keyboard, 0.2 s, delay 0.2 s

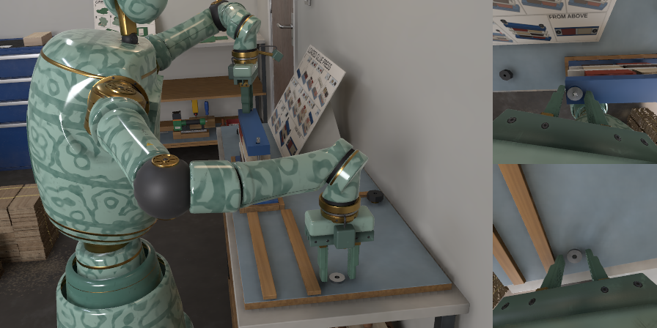R 140 540 751, 0 100 0, 100 0 10, 40. L -14 386 1306, 0 100 0, -17 0 -99, 38. Base. Camera 572, -2 39 92, 100 5 0

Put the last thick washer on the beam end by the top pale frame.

R> f1 s1 x17 L> r12 w1
